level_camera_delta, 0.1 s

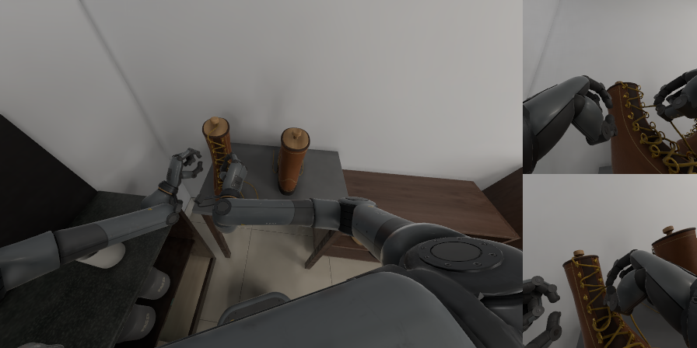R -127 454 447, -42 27 86, 64 -58 50, 0, tips 17 39 108, 24 52 110, 6 45 65, -13 42 58. L -224 457 462, 68 21 70, 15 90 -42, 3, tips 17 -32 107, 25 -60 109, 6 -44 75, -13 -40 67. Base. Camera 629, 0 76 65, 100 0 0

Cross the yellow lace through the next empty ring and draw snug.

R504500504507498486500t501505497i500495497m500500500r500500500 L500500500500500500499t501501500i500500500m500500500r500500500 B500500500
